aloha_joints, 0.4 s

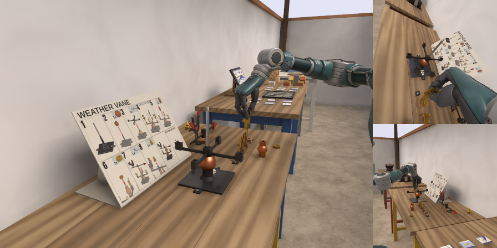R joints 86 44 -74 107 96 -66 -7, 504 -19 193, 0 1 -100, 36 93 1, 0, tips 15 38 124, 24 52 126, 6 54 125, -10 43 56, -22 42 51. Torso joints 608. Base. Camera -1 791 429, 68 -67 -28, -71 -71 -2
[1.503, 0.772, -1.300, 1.869, 1.667, -1.149, -0.119, 0.00, 0.015, 0.038, 0.124, 0.024, 0.052, 0.126, 0.006, 0.054, 0.125, -0.010, 0.043, 0.056, -0.022, 0.042, 0.051, 0.608, 0.000, 0.000, 0.000]

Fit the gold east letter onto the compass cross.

[1.479, 0.630, -1.273, 1.831, 1.768, -1.193, -0.322, 0.00, 0.016, 0.052, 0.120, 0.022, 0.044, 0.123, 0.006, 0.048, 0.123, -0.010, 0.043, 0.056, -0.021, 0.041, 0.052, 0.608, 0.000, 0.000, 0.000]
